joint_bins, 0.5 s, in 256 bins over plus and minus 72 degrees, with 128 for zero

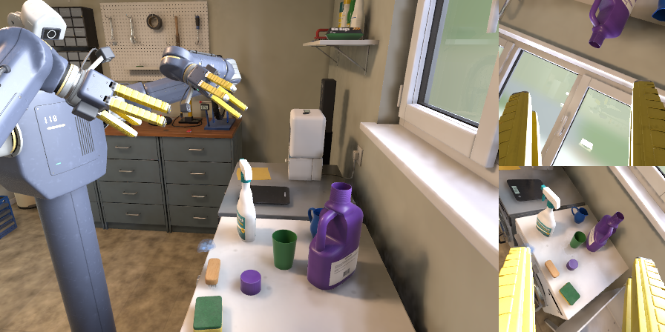R joints 77 44 -34 136 -127 101 -20, 478 -112 468, 50 66 -56, 87 -37 33, 110. L joints 106 44 -78 137 -164 108 82, 573 142 474, 89 -16 -43, -10 85 -51, 110. Camera 899 -653 620, -32 88 -36, 94 35 0

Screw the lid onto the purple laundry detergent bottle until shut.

102 130 131 115 128 107 114 255 161 104 64 122 128 99 204 236
